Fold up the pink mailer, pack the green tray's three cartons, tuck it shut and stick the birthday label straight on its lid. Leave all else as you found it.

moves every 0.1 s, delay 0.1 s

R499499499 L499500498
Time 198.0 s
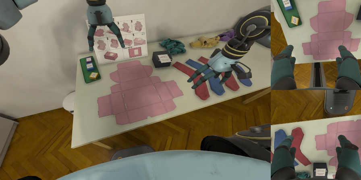C555 R578580320500600500402500481112t519434631i519566631m481566631r481434631e617516254 L470556351500600500598500519111t519566631i519434631m481434631r481566631e436515283 E489554

B497497501
B491489504
B482479508
B473469512
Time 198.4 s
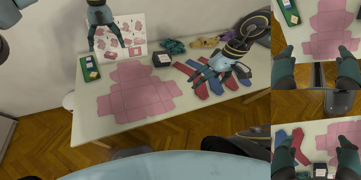C555 R579580319500600499402500481112t519434631i519566631m481566631r481434631e619515253 L470556350500600499598500519111t519566631i519434631m481434631r481566631e437514282 E489554

B466460515
L503498497 B462455517
B460453518
B460453518
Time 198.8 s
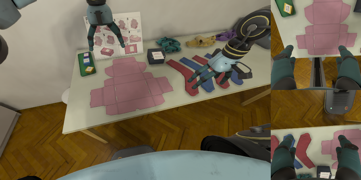C555 R578580320500600500402500481112t519434631i519566631m481566631r481434631e614516255 L470555350500600500598500519111t519566631i519434631m481434631r481566631e433514286 E489554

B463456517
B468463515
B475471511
B484481507
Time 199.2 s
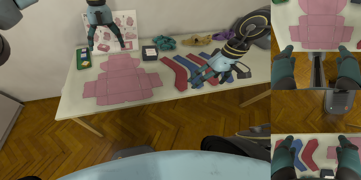C555 R578580320500600500402500481112t519434631i519566631m481566631r481434631e616516255 L469555351499600500598501519111t519566631i519434631m481434631r481566631e434515284 E489554

B493492503
hold
R497499500
hold
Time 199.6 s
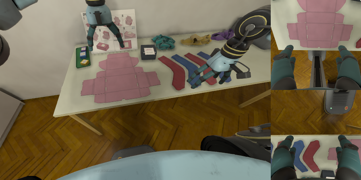C555 R578580320500600500402500481112t519434631i519566631m481566631r481434631e617515255 L469556351500600500598500519111t519566631i519434631m481434631r481566631e436515283 E489554

hold
hold
hold
hold
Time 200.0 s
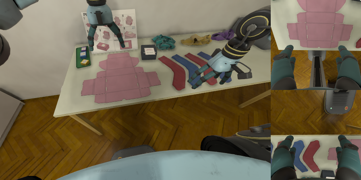C555 R578580320500600500402500481112t519434631i519566631m481566631r481434631e617516254 L470555351500600500598500519111t519566631i519434631m481434631r481566631e435515284 E489554

hold
hold
hold
hold
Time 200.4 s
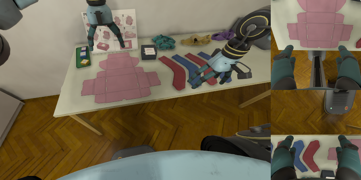C555 R578580320500600500402500481112t519434631i519566631m481566631r481434631e617516254 L470556351500600500598500519111t519566631i519434631m481434631r481566631e436515283 E489554

R499495499e500496501 L499496498e501497501
R499488499e500489502 L499489499e501490501
R499479499e500480501 L499479499e502481501
R499471498e500474501 L499471498e503475501
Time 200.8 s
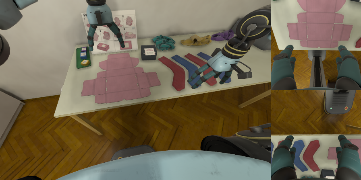C555 R578580320500600500402500481112t519434631i519566631m481566631r481434631e617515254 L470555351500600500598500519111t519566631i519434631m481434631r481566631e436515283 E489554

R500467498e499472500 L499467498e504473501
R500468498e500472501 L499468498e503474501
R500469499e500473501 L499470498e503474501
R499473499e500474502 L499473499e502475501
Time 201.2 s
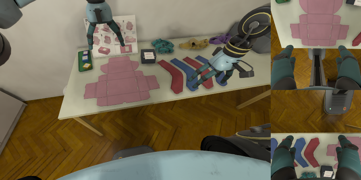C555 R578579320500600500402500481112t519434631i519566631m481566631r481434631e617515254 L470554351500600500598500519111t519566631i519434631m481434631r481566631e436514283 E489554

R499474499e500474502 L499474499e501475501
R499478499e500474502 L499478498e499475501
R499484498e500480502 L499485498e498480501
R499492498
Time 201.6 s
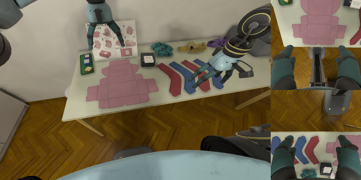C555 R578579320500600500402500481112t519434631i519566631m481566631r481434631e617516254 L470555351500600500598500519111t519566631i519434631m481434631r481566631e436516283 E489554

hold
hold
hold
E509500
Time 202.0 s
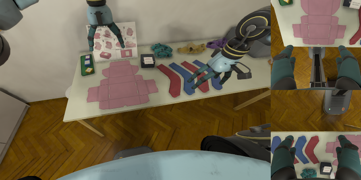C555 R578580320500600500402500481112t519434631i519566631m481566631r481434631e617516254 L470556351500600500598500519111t519566631i519434631m481434631r481566631e436515283 E489554

E527500
E543500
E543500
hold
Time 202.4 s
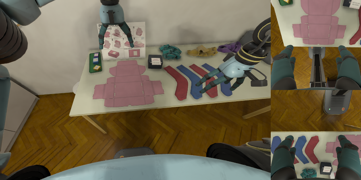C555 R589580308500600500400500495112t519434631i519566631m481566631r481434631e619515238 L486556354500600500600500505111t519566631i519434631m481434631r481566631e443515292 E497554

hold
hold
hold
hold
hold
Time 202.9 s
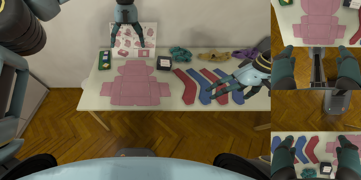C555 R593580304500600500400500499112t519434631i519566631m481566631r481434631e619516232 L492556354500600500600500501111t519566631i519434631m481434631r481566631e446515294 E500554

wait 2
L499502499500497498500
L499506501499492494500
L500511503498485490500
L500516506497477485500
L501521507495469480500
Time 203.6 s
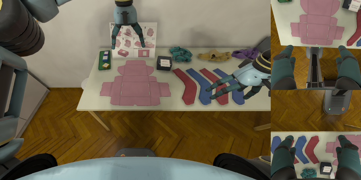C555 R593580304500600500400500499112t519434631i519566631m481566631r481434631e619516233 L493558355505600499600495508111t519566631i519434631m481434631r481566631e444515295 E500554

L501523507491461475500e462511503
L501524506486453470500e456513502
L500523506479444466500e450516498
L497522506471437463500
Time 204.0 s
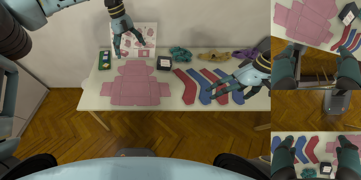C555 R593580304500600500400500499112t519434631i519566631m481566631r481434631e619516232 L494566358537593498577471557111t519566631i519434631m481434631r481566631e428520296 E500554

L493518507462431460500
L486515508453427457500
L477513509445425454500
L466513510437424451500
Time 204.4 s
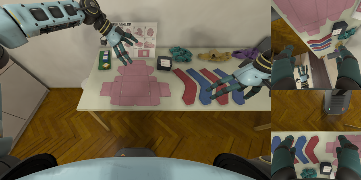C555 R593580304500600500400500499112t519434631i519566631m481566631r481434631e619516232 L494571361570571506509483598111t519566631i519434631m481434631r481566631e413526293 E500554

L455514510432424448500e442534465
L444519508428426445500e446537460
L435525503428429443500e451535454
L429532497430432441500e458531451
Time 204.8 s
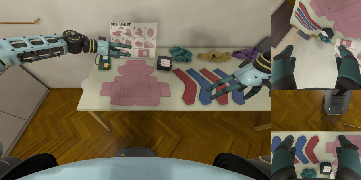C555 R593580304500600500400500499112t519434631i519566631m481566631r481434631e619516232 L479577365583536543447576539111t519566631i519434631m481434631r481566631e389540278 E500554

R500500499 L427538488434435441500
L428544479439438443500e472525448
L432547470445441447500e476521449
L440546463452445451500e482516452
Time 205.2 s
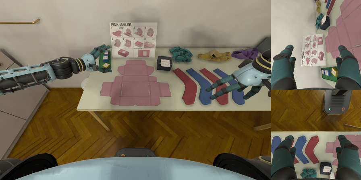C555 R593580304500600500400500499112t519434631i519566631m481566631r481434631e620516233 L457588363562531572506590457111t519566631i519434631m481434631r481566631e380547265 E500554

L449542459459450457500e487512456
L458537459466456464500
L468531462473463471500
L477524468479471478500
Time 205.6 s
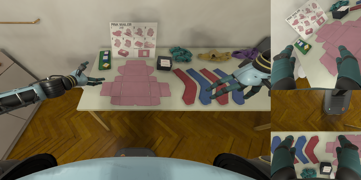C555 R593580304500600500400500499112t519434631i519566631m481566631r481434631e620516233 L436604349531548582580533450111t519566631i519434631m481434631r481566631e374552246 E500554

L485516477486480485500
L492509486492488492500
hold
hold
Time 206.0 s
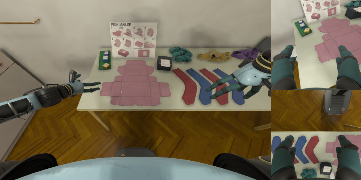C555 R593580304500600500400500499112t519434631i519566631m481566631r481434631e620516233 L430610341521557580594511467111t519566631i519434631m481434631r481566631e374553241 E500554

hold
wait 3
L500498499
hold
hold
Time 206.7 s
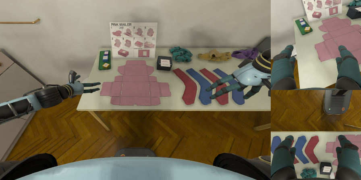C555 R593580304500600500400500499112t519434631i519566631m481566631r481434631e619516233 L430610341521557579594511468111t519566631i519434631m481434631r481566631e374553241 E500554

hold
hold
R497501500501499502500
R489503503502496508500e503505500
R476506509506491518500e506511500
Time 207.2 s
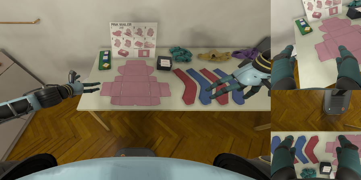C555 R592581305497600501400497498112t519434631i519566631m481566631r481434631e620516233 L430610341521557579594511468111t519566631i519434631m481434631r481566631e374553241 E500554

R462507517511485529500e509518501
R449504525518482538500e513527502
R439495535527481545500e515534503
R437483546536484549500e515540507
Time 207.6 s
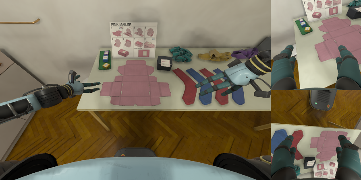C555 R579582311465593510408467480112t519434631i519566631m481566631r481434631e622521233 L430610341521557580594511468111t519566631i519434631m481434631r481566631e374553241 E500554

R443472558544491550500e515545508
R458466568548503546500e512549514
R477469575548515539500e509552519
R496483578541527528500
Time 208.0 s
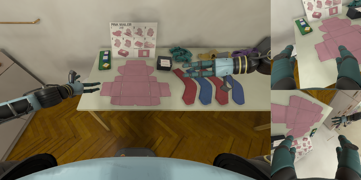C555 R558571335420539545440441446112t519434631i519566631m481566631r481434631e628540238 L430610341521557579594511468111t519566631i519434631m481434631r481566631e374553241 E500554

R508507575530535516500
R513535567517538503500
R510561553503535491500e493542533
R503578535491527482500e490537533
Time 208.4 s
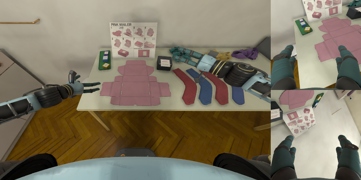C555 R562578359442515580426448456112t519434631i519566631m481566631r481434631e628557248 L430610341521557579594511468111t519566631i519434631m481434631r481566631e374553241 E500554

R492586516482518477500
R484587499477508475500
R480577488477501476500
R481561483480497479500
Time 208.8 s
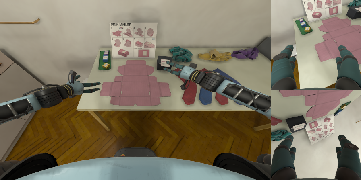C555 R559607363462545581410463478112t519434631i519566631m481566631r481434631e624565258 L430610341521557579594511468111t519566631i519434631m481434631r481566631e374553241 E500554

R485543483485496485500e492510515
R491524488491497491500e495508508
R496511493495498496500
hold
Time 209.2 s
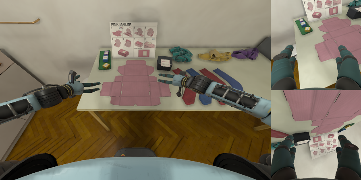C555 R555619358467560572406473479112t519434631i519566631m481566631r481434631e622568261 L430610341521557579594511468111t519566631i519434631m481434631r481566631e374553241 E500554

hold
hold
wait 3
R501498499
hold
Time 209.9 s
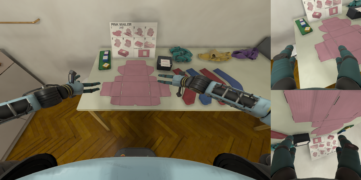C555 R555619358466561572406473479112t519434631i519566631m481566631r481434631e622568262 L430610341521557580594511468111t519566631i519434631m481434631r481566631e374553241 E500554

hold
hold
R495504509496501500500t500504500i500495500m500495500r500505500 L510507515494498497500t500495500i500505500m500505500r500495500
R489508519492502500500t500505500 L520514532489495493500t500488500i500512500m500512500r500488500
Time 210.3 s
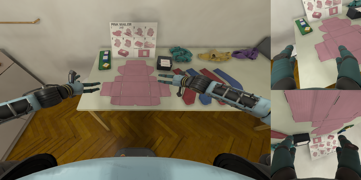C555 R555618358466561572406473479112t519434631i519566631m481566631r481434631e622567262 L430610341521557579594511468111t519566631i519434631m481434631r481566631e374553241 E500554

R484511528489502501500t500505500 L528520546485494491500t500488500i500512500m500512500r500488500
R483512532488502501500t500505500i500496500m500496500r500504500 L531522550483493490500t500489500i500511500m500511500r500489500
R483511531488502501500t500504501i500494502m500494502r500506502 L532521549483493489500t500489500i500511500m500511500r500489500
R483510529489502501500t500514502i500478503m500478503r500522503 L532520547483492489500t500490500i500511500m500511500r500489500
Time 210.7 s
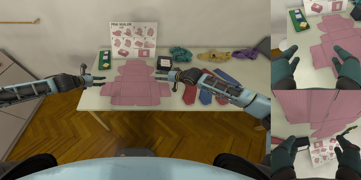C555 R550623367467569564406470484103t519441631i519560631m481560631r481440631e616571270 L439617356522568570596496474089t519552631i519447631m481447631r481553631e378551261 E500554

R483510528489503501500t500504500i500494501m500494501r500506501 L531520547483492489500t500492501i500513501m500513501r500487501
R484511529488503500500t500511501i500483501m500483501r500517501 L531520548483493490500t500497500i500503500m500503500r500497500
R484511531488503500500t500493498i500510497m500510497r500490497 L531520550484493490500t500494500i500509500m500509500r500491500
R484511530488502500500 L531520549485493490500t500481498i500526496m500526496r500474496
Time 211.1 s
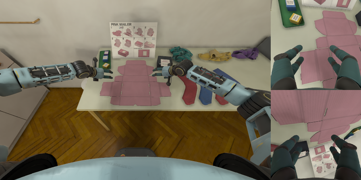C555 R544627379469578554406468493079t519450633i519546634m481546634r481454634e602574285 L451626375526579555597478486069t519543632i519458632m481458632r481543632e396551286 E500554

R484514525490502501500 L529523542486493490500t500495499i500508499m500508499r500492499
R486518518492502501500 L525525532489494491500t500505500i500494500m500494500r500506500
R488524509t500499500 L519530516495496494500
R491528500498501500500 L513532504500497497500i500488500m500488500r500512500
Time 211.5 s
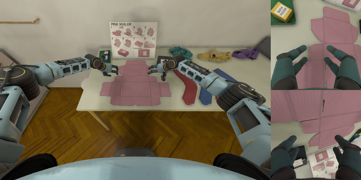C555 R539634386469583545406466498099t519442631i519557631m481557631r481443631e590575292 L460634386531584545594467497061t519540631i519462632m481462632r481538632e412560296 E500554

R495522496 L506524497
R497512496 L502513496
R500504498 Li500499500r500501500e504501502
hold
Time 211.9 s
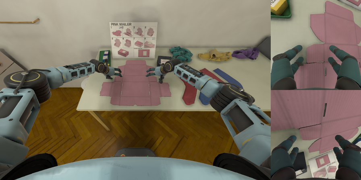C555 R537640386469584545406466498099t519442631i519558631m481558631r481442631e587578293 L461641386531583547594466498069t519543631i519457631m481457631r481543631e414564297 E500554

hold
hold
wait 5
R498503496 L502503495
R495506494 L504506493
